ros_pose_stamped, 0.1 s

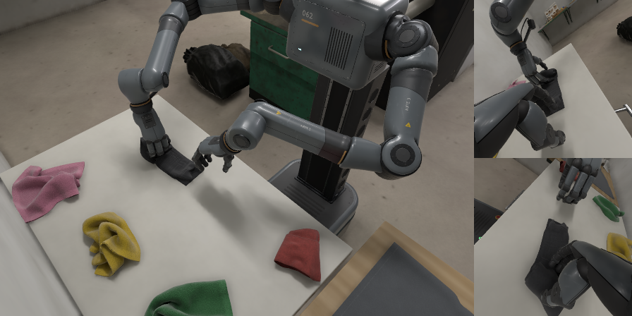R 568 -281 167, -10 -34 -94, 25 90 -35, 47, tips 16 15 124, 26 78 125, 6 78 124, -15 79 121. L 520 -48 202, 0 -1 -100, -28 96 -1, 43, tips 17 -17 124, 26 -76 125, 6 -77 125, -15 -77 121. Base. Camera 941 459 953, -48 -47 -74, -71 71 0
right_pose: {position: {x: 0.5678, y: -0.2807, z: 0.1671}, orientation: {x: -0.134, y: -0.975, z: 0.176, w: 0.027}}
right_gripper: {position: 0.0467}
right_thumb: {thumb_x: 0.0164, thumb_y: 0.0151, thumb_z: 0.1236}
right_index: {index_x: 0.0264, index_y: 0.0782, index_z: 0.1248}
right_middle: {middle_x: 0.0056, middle_y: 0.0784, middle_z: 0.1245}
right_ring: {ring_x: -0.0154, ring_y: 0.0787, ring_z: 0.1211}
left_pose: {position: {x: 0.5197, y: -0.0477, z: 0.2023}, orientation: {x: -0.139, y: 0.990, z: -0.004, w: 0.000}}
left_gripper: {position: 0.0432}
left_thumb: {thumb_x: 0.0166, thumb_y: -0.0168, thumb_z: 0.1236}
left_index: {index_x: 0.0262, index_y: -0.0764, index_z: 0.1247}
left_middle: {middle_x: 0.0056, middle_y: -0.0766, middle_z: 0.1247}
left_ring: {ring_x: -0.0152, ring_y: -0.0767, ring_z: 0.1215}
base: {forward: 0.0000, left: 0.0000, turn_left: 0.000}

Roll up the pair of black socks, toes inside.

right_pose: {position: {x: 0.5686, y: -0.2790, z: 0.1735}, orientation: {x: -0.134, y: -0.979, z: 0.149, w: 0.024}}
right_gripper: {position: 0.0506}
right_thumb: {thumb_x: 0.0165, thumb_y: 0.0125, thumb_z: 0.1236}
right_index: {index_x: 0.0263, index_y: 0.0812, index_z: 0.1248}
right_middle: {middle_x: 0.0056, middle_y: 0.0810, middle_z: 0.1245}
right_ring: {ring_x: -0.0154, ring_y: 0.0813, ring_z: 0.1211}
left_gripper: {position: 0.0430}
left_thumb: {thumb_x: 0.0167, thumb_y: -0.0166, thumb_z: 0.1236}
left_index: {index_x: 0.0261, index_y: -0.0766, index_z: 0.1247}
left_middle: {middle_x: 0.0056, middle_y: -0.0767, middle_z: 0.1247}
left_ring: {ring_x: -0.0151, ring_y: -0.0769, ring_z: 0.1215}
